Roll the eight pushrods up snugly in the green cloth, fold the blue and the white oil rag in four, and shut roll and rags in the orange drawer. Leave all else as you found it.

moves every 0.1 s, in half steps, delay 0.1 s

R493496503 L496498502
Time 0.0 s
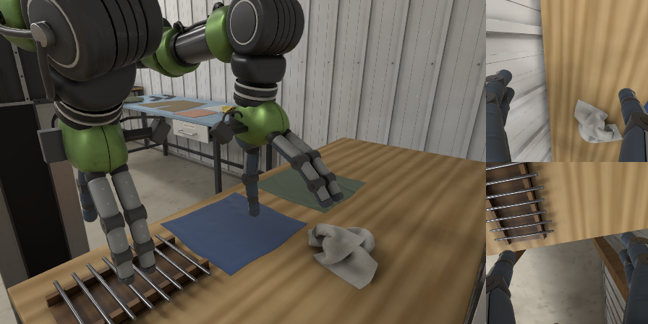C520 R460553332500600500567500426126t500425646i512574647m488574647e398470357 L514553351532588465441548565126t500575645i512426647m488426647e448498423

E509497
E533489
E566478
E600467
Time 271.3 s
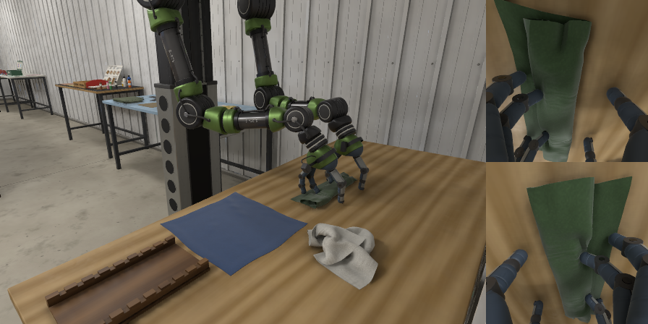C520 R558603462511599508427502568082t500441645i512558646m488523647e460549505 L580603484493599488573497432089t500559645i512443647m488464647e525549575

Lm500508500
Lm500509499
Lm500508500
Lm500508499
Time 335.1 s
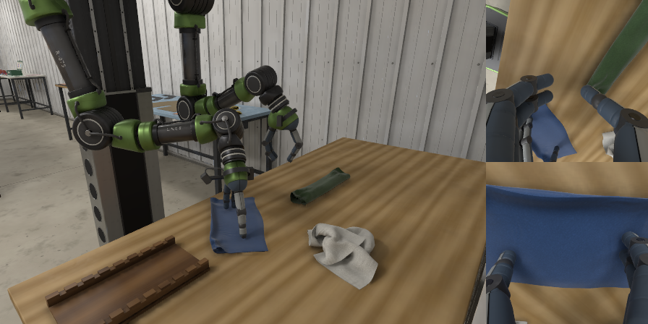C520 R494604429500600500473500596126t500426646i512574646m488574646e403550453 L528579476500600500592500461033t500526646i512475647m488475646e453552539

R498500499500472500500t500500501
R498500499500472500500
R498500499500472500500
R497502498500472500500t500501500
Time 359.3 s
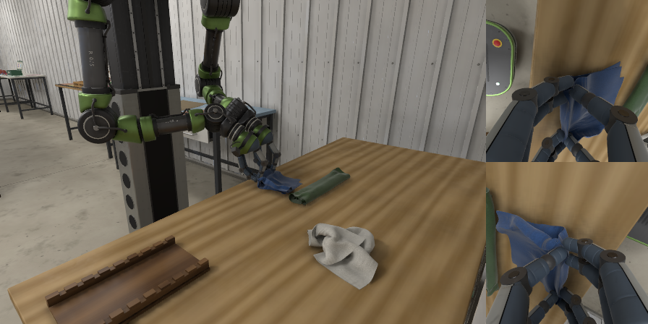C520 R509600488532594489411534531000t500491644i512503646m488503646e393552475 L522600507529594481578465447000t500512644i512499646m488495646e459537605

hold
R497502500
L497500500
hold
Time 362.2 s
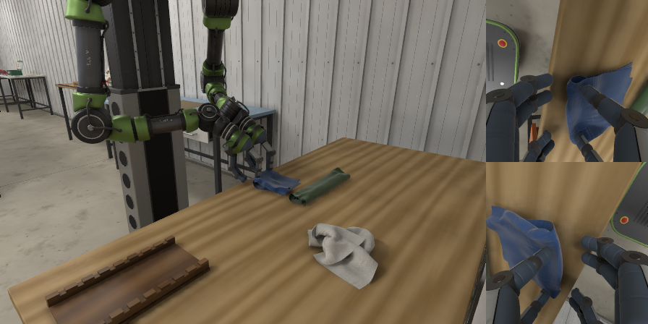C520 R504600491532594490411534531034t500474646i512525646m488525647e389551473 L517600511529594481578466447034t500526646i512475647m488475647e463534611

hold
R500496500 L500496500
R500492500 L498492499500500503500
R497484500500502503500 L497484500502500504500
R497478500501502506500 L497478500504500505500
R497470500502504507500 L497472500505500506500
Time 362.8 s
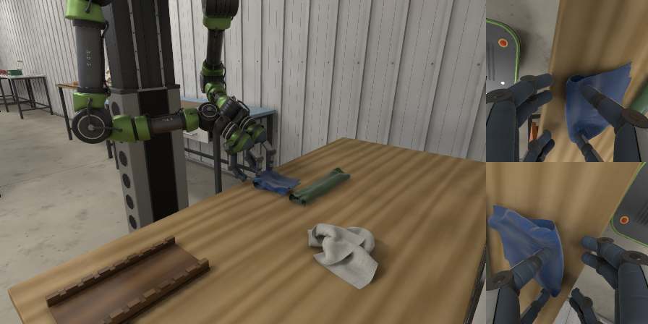C520 R504599491532594489411534531034t500474646i512525646m488525647e389551473 L516599511528594481578466447034t500526646i512475647m488475647e463534611

R497466498503504510500 L500466500504500508500
R498464489504506511500 L506464499506500509500
R500464477506506512500 L514462495507500510500
R503462462508510513500 L523464490509498512500
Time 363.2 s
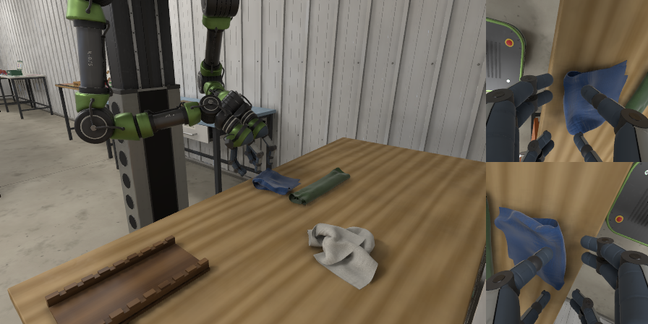C520 R503594491527596490410529533034t500474646i512525646m488525647e391551474 L516594511524596483579471447034t500526646i512475647m488475647e460535610

R507462450508512513500 L534462485508498513500
R510462440506514515500 L540462483509498514500
R511464436508516516500 L544462481509498514500
R510462433508516516500 L544462481509498514500
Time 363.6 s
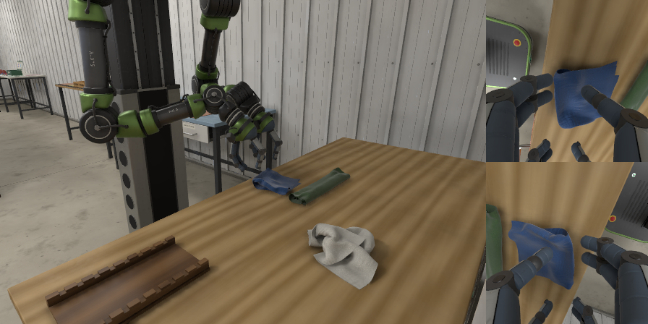C520 R504588484520598493411521540034t500474646i512525646m488525647e395552476 L521589509517598488582479446034t500526646i512475647m488475647e455539601

R510462433508516516500 L544462481509498514500
R509462434508516516500 L544462481509496514500
R509464434508516516500 L546462482509496514500
R508466439506516515500 L543464482509496514500
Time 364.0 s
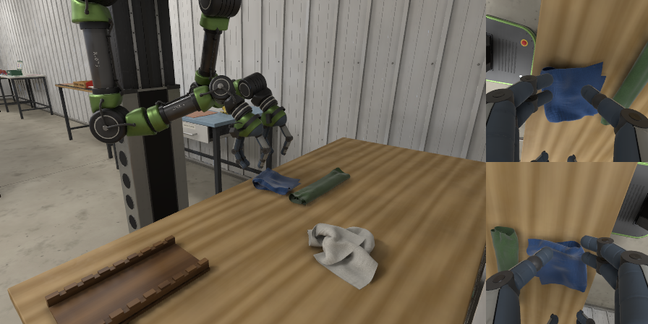C520 R506583473510599496413511548034t500474646i512525646m488525647e402552478 L528583506509599493584489447034t500526646i512475647m488475647e457545587

R508468443505514514500 L539466484510498513500
R506474455504512511500 L530474487507498510500
R504480468504508508500 L519480492
R500488483 L510488497
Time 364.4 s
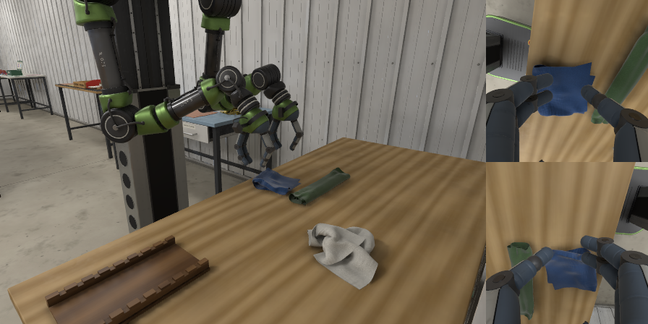C520 R507578464502600500417502556034t500474646i512525646m488525647e411552478 L535578504502600499585498448034t500526646i512475647m488475647e464550575

L503494500502500501500
R497498498499502502500
hold
hold
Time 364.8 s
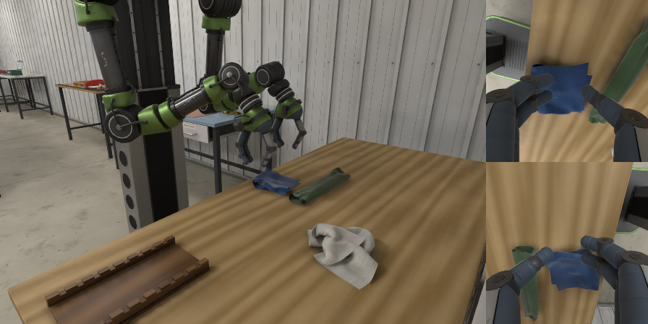C520 R508576461500600501418500557034t500474646i512525646m488525647e413552477 L536576503500600500586500448034t500526646i512475647m488475647e466550572

hold
R501494496t500503499i500498499m500498499 L500494493
R502488487t500506498i500496499m500495499 L501488486
R509480472500504500500t500502500i500499500m500498500 L506478469500502500500
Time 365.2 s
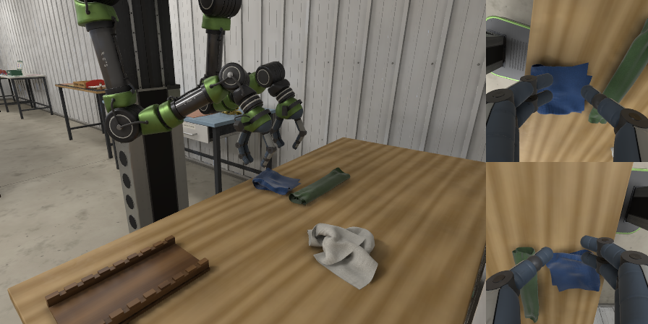C520 R508576461500600501418499558034t500474645i512525646m488525647e413552477 L536576503500600500586500448034t500526646i512475647m488475647e466550572

R515472456500506500500t500504499i500497500m500496499 L510468453
R522462441500510500500t500498501i500501501m500501501 L516458435500504500500
R526454429500510500500 L520448423500506500500
R530448420500512500500t500497501 L523442412500506500500
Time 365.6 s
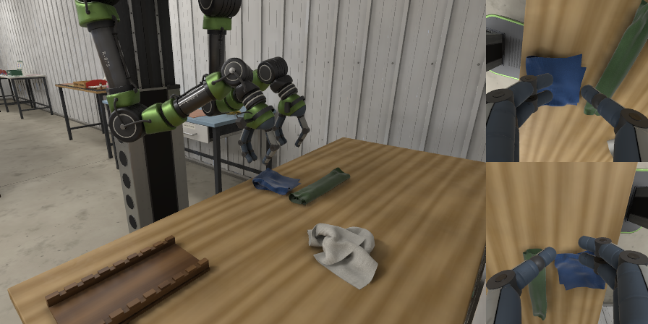C520 R510572455500600501420499560026t500478645i512522646m488521646e418551476 L538572496500600500585500447034t500526646i512475647m488475647e472552566

R529444414500512500500m500501500 L524438405500506500500
R530442410500514500500 L523436402500506500500
R532440411500514500500 L523434402500506500500
R533442410500514500500 L523434402500506500500
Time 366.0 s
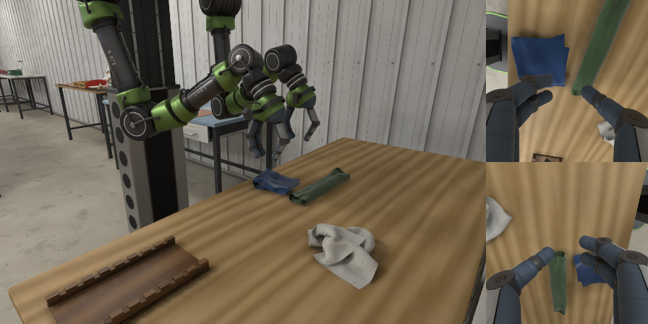C520 R515564442500600501424499565031t500476645i512523647m488523647e428549472 L542563482500600500583500444034t500526646i512475647m488475647e484552551

R533442410500512500500 L525436404500506500500
R533444410499512502500 L524438401498508499500
R536446409499512502500 L526440399
R540450410500512500500 L525446396498508499500
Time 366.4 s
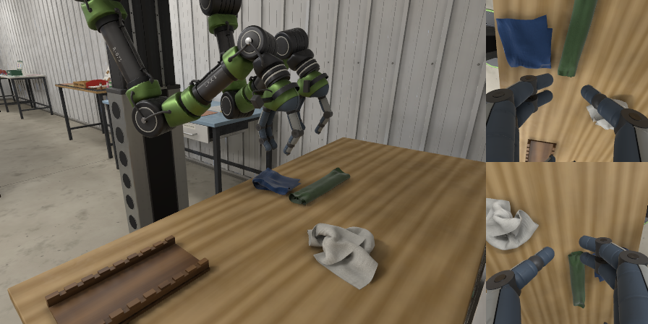C520 R521555427499600502429498571031t500475645i512523647m488523647e440544464 L547553466500600500581500441034t500526646i512475647m488475647e494548534

R543456410500512500500 L526450395
R547460408500512500500 L528456393500506500500
R547462408500512500500 L528460393500506500500
R548464406500512500500 L529462392497506500500
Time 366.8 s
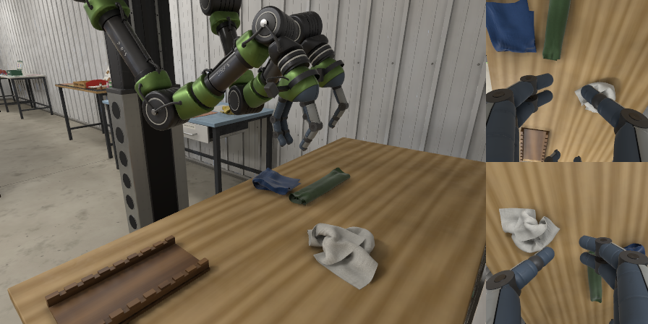C520 R528548412498600502434497575031t500475645i512523647m488523647e450537456 L551545448500600500579500438034t500526646i512475647m488475647e502540519

R550464407498512499500 L527462390497508500500
R551466408498512499500 L527462390
R551466408498512499500 L526462392498506499500
R547466410500512500500 L526464395498506499500
